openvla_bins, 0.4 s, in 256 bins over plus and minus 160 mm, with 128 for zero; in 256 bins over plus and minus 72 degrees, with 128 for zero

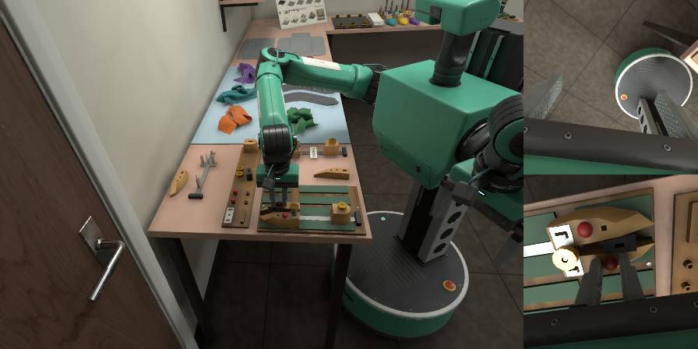R 49 78 877, 7 77 63, -99 0 12, 20. L 354 101 526, 7 77 63, -37 -56 74, 110. Base. Camera 1492, -7 -78 -63

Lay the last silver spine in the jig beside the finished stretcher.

123 111 119 128 128 128 47 128 128 128 128 128 128 255 128 128 128
